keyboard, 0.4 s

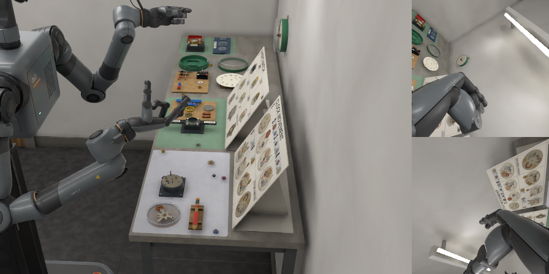R -103 630 1179, 38 -80 45, 82 52 22, 96, tips 17 -13 122, 29 106 123, 6 107 125, -13 40 67. L -61 571 1665, 93 -12 -36, -38 -27 -89, 0, tips 23 -44 81, 24 -48 124, 6 -44 75, -13 -40 67. Base. Camera 1092, 0 55 84, 100 -1 0

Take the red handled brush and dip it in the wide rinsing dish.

R> d38 f41 s28 i46 q12 j23
